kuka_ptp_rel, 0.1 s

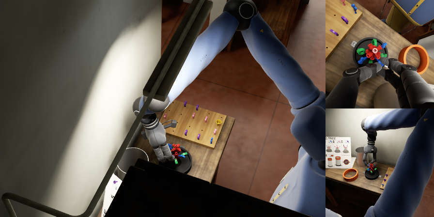R joints 130 11 -114 104 -67 55 53, 586 73 76, -36 -4 -93, -58 79 19, 0, tips 0 -5 174, 15 10 178, -15 2 175. Torso joints 457. Camera 110 1013 1655, 30 -56 -78, -87 -49 2

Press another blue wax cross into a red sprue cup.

PTP_REL {A1 0.01, A2 -0.17, A3 0.07, A4 -0.18, A5 -0.05, A6 0.10, A7 0.01}
